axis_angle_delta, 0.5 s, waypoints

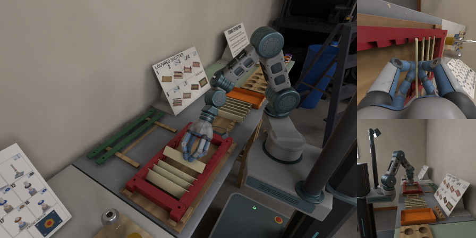R 364 247 72, 2 71 -70, 72 48 50, 7, tips 0 -12 156, 13 0 156, 0 13 157, -12 0 156. Base. Camera 84 774 696, 43 -68 -59, -84 -54 1

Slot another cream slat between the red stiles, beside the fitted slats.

position: 0.0 0.9 -0.9; rotation: -0.78 0.26 0.56 0.8; gripper: 0.0; thumb: 0.0 2.1 -1.3; index: -3.2 0.0 -2.4; middle: 0.0 -3.4 -2.6; ring: 3.2 0.0 -2.4
base: 0.0 0.0 -0.1
